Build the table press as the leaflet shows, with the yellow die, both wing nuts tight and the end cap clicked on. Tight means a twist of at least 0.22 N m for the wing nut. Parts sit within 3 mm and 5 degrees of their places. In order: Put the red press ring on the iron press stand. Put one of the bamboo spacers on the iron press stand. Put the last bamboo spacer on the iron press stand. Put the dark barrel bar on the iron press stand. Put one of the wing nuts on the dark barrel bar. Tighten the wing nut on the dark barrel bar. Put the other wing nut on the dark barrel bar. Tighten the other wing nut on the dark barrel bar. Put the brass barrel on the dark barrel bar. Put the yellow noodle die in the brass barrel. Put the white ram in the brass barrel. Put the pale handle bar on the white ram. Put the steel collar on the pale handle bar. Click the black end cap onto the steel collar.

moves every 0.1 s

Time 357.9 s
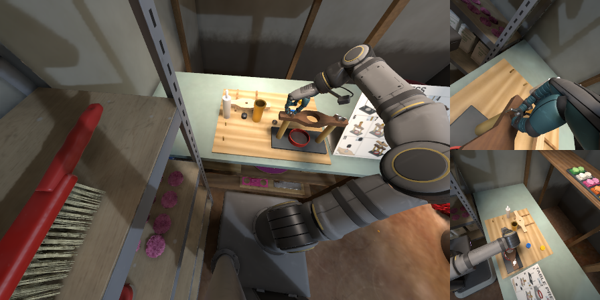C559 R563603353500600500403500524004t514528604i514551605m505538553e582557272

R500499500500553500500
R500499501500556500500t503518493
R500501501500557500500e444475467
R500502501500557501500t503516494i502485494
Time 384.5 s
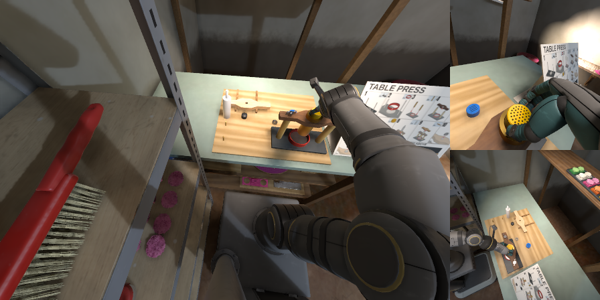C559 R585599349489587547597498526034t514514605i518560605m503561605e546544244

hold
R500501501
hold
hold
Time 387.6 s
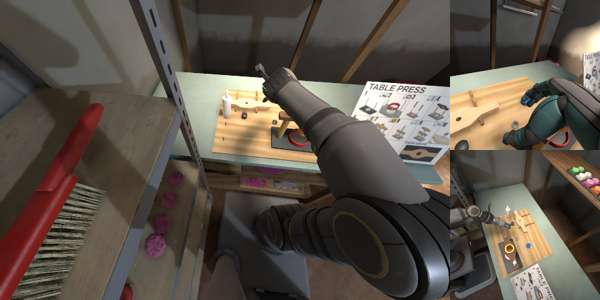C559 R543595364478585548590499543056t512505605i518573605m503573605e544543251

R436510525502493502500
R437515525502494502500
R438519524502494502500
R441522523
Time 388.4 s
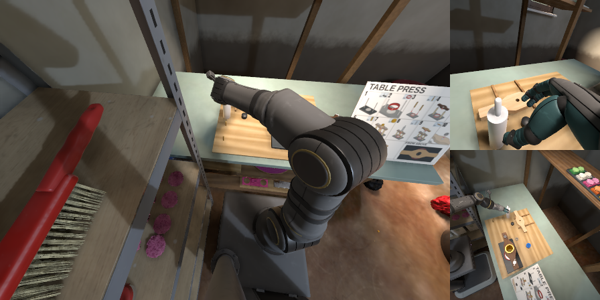C559 R507607377471583548586500551056t512505605i518573605m503573605e537545274

R491505504
hold
hold
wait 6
R501503504
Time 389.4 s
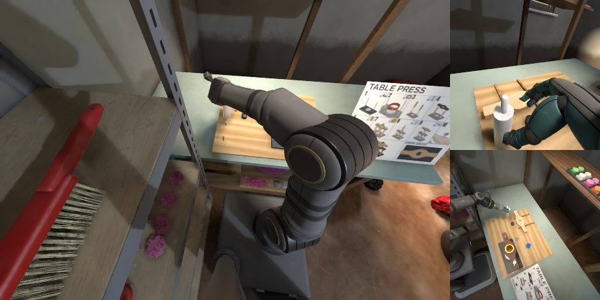C559 R505608378471583548586500552056t512505605i518573605m503573605e537546276

R500509509
R499515515
R498520519
R499519518
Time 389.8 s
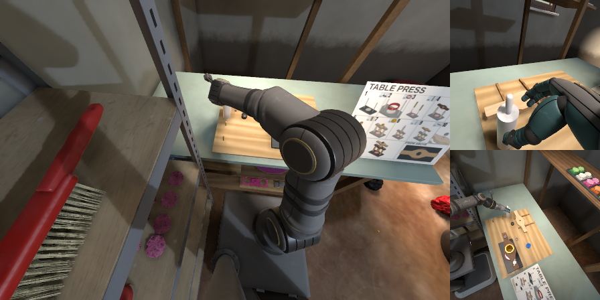C559 R505612382471583548586500552056t512505605i518573605m503573605e535548281

R499516516
R499513512
R499510510
R500507507
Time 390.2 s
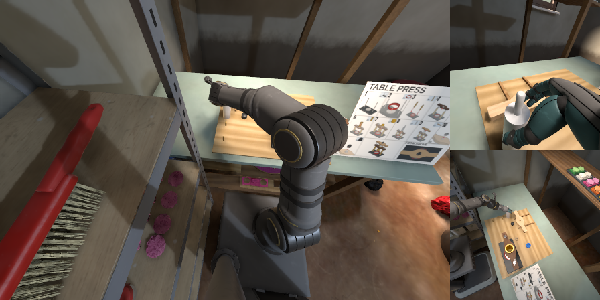C559 R504617387471583548586500552056t512505605i518573605m503573605e534550286

hold
hold
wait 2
Rt500504500i500495500m500495500
hold
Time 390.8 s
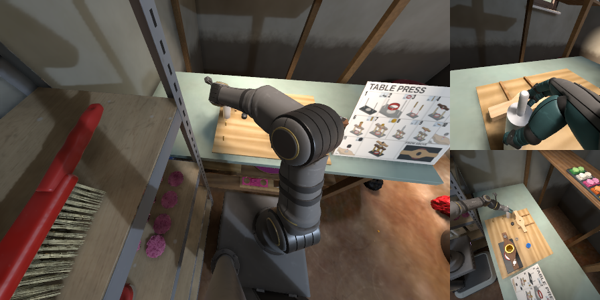C559 R504618388471583548586500552054t512506605i518572605m503573605e534551287

Rm500495500
Rt500503500i500495500m500495500
Rt500503500i500495500m500495500
Rt500504500i500495500m500495500
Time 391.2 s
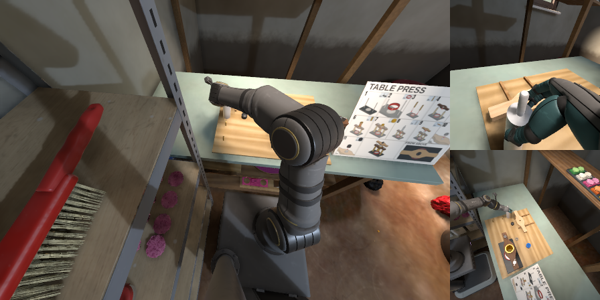C559 R504618388471583548586500552044t513510605i518566605m503566605e534551287

Rt500504500i500495500m500495500
Rt500504500i500495500m500495500
Rt500505500i500495500m500495500
Rt500500499i500494500m500494500
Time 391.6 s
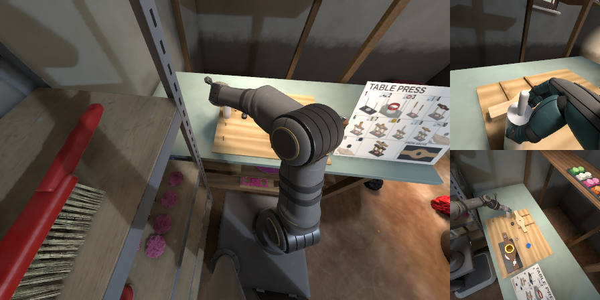C559 R504618388471583548586500552036t513513605i518561606m503561606e534551287

Rt500504499i500497499m500499499
Rt501511498i500495498m500498498
Rt501519497i499493498m500497498
Rt502519497i499491498m500495499
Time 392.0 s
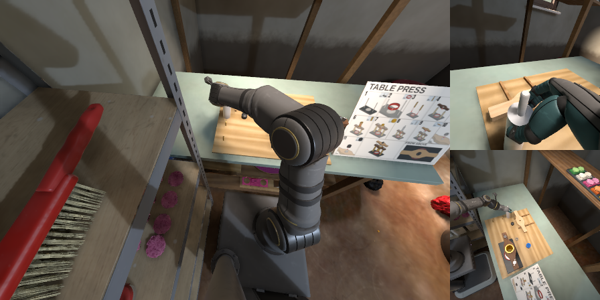C559 R504618388471583548586500552034t513514604i518559605m503560605e534551287

R501495500t501512498i499493498m500496499
R502487499m501495499
R506475497
R514463494i500492499
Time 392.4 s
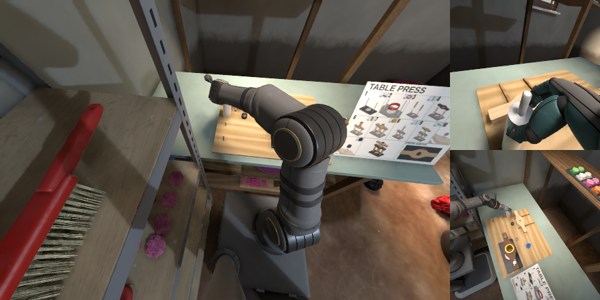C559 R505614387471583548586500552033t513514604i517560605m503560605e534550286

R522452490500500499500t501513498
R531443486t501514498i500491499
R536438484500501499500t501516497i500490497m500494498
R538435482t501517497i500489497
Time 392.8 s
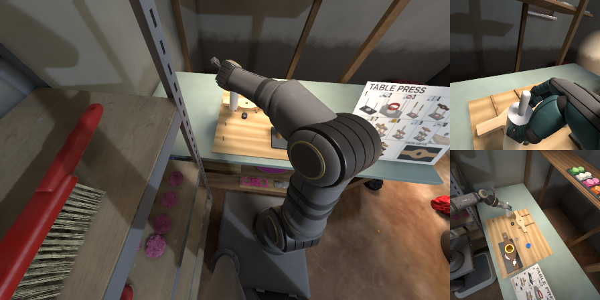C559 R513597383472583548586499551033t512514604i518559605m504560605e538546276

R541437481499501500500
R545440479499501500500i499490498
R551449477499501500500
R558459474499502500500
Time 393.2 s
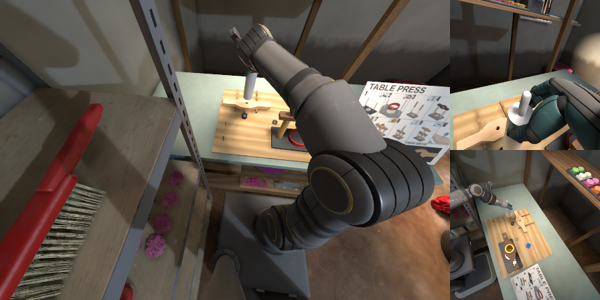C559 R528577377472583548586500550033t512514604i518559605m503560605e541543264

R564472471
R568484469499502500500
R570492468
R570496468499502499500
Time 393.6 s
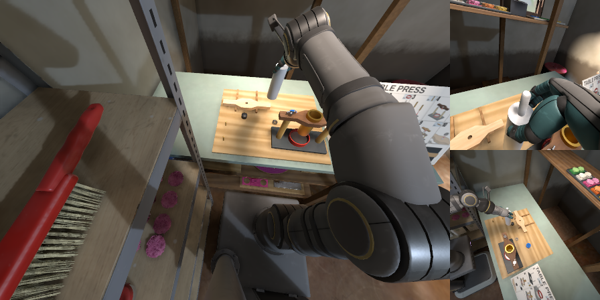C559 R550570366473584548587501549033t512514604i518559605m503560605e543543252

R571498468499502499500
R571498468499502499500
R567498469
R559498473499502500500
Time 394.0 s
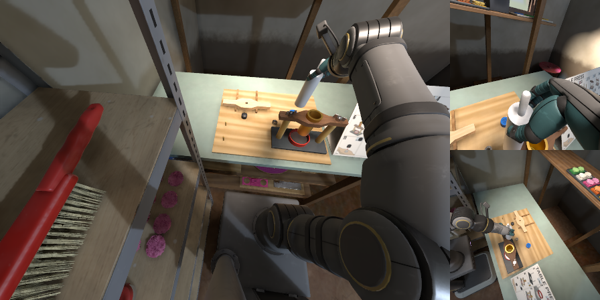C559 R573569355474584548588500547033t512514604i518559605m503560605e544544244

R546501479
R531506486
R517508493
R508507497
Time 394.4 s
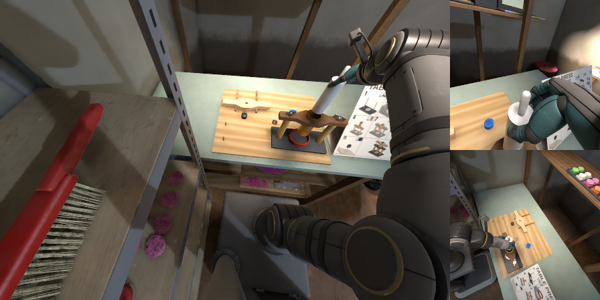C559 R585570350475584547589501546033t512514604i518559605m503560605e545545242

R503503500
Rt503517497
hold
hold
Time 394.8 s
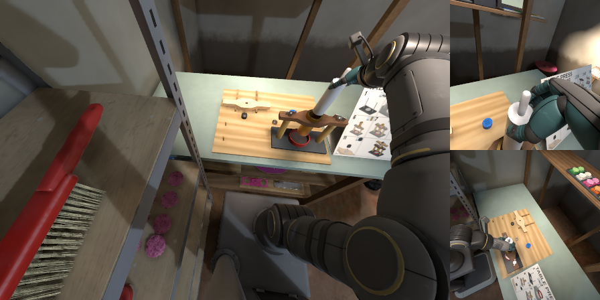C559 R586571349475584547589501546033t513514604i518559605m503560605e545545242

hold
hold
R500500501
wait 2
R499504501500500499500
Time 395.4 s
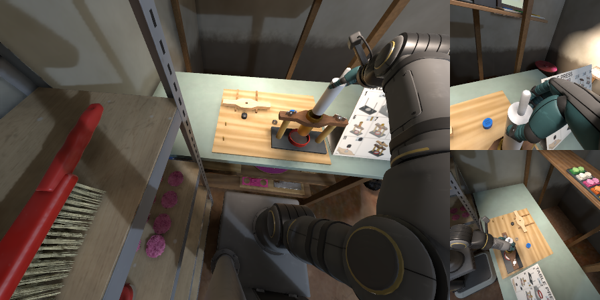C559 R586571349475584547589501546033t514514604i518559605m503560605e545545242

R497508500501500498500
R498509500t500516497
R499508500
R500506500
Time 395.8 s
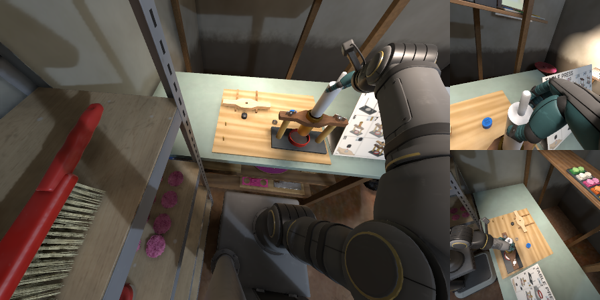C559 R585574349477584548589499546033t513514604i518559605m503560605e544545241

R500506501
R500506501
R501506501
R501505500
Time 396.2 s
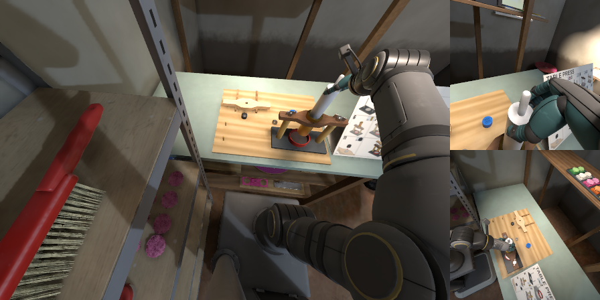C559 R585576350477584548589499546033t513514604i518559605m503560605e544545241

R501504500
hold
hold
hold
R501506500
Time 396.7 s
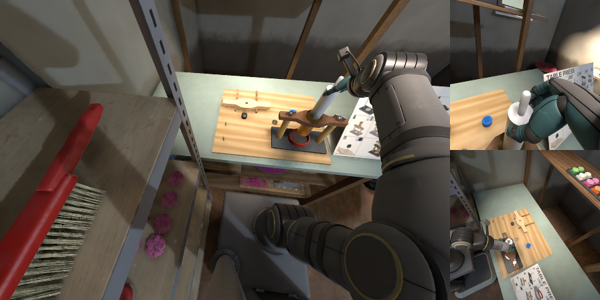C559 R585577349477584548589499546033t513514604i518559605m503560605e544545240

R501513500500500501500
R501524500e503501499
R501532501e503500500
R501536501
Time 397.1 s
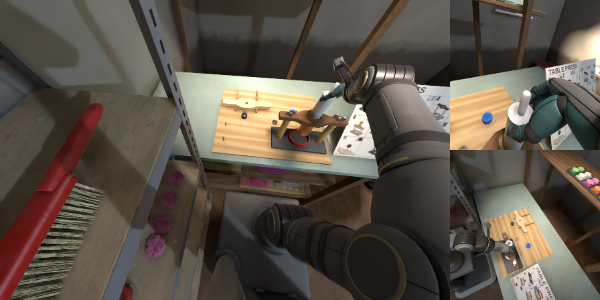C559 R585584349476584548589499546033t513514604i518559605m503560605e545545240

R501534501
R501527500
R500519500
R500510500
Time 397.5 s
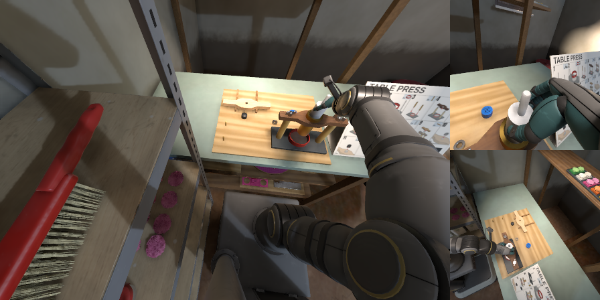C559 R586594349476584548589499546033t513514604i518559605m503560605e545545241

hold
R501501501
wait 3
R500501501t501508499i500494499m500497499
Rt499500500i500499500m500499500
Rt500499500i500501500m500501500
Rt500499500i500502500m500502500
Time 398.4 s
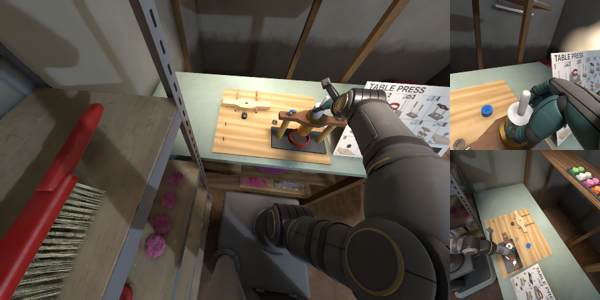C559 R585595349476584548589499546036t513512604i518560606m503561605e545545242

Rt500499500i500503500m500503500
Rt500498500i500503500m500503500
Rt500492500i500510500m500509500
Rt500488500i500514500m500514500
Rt500484500i500518500m500517500
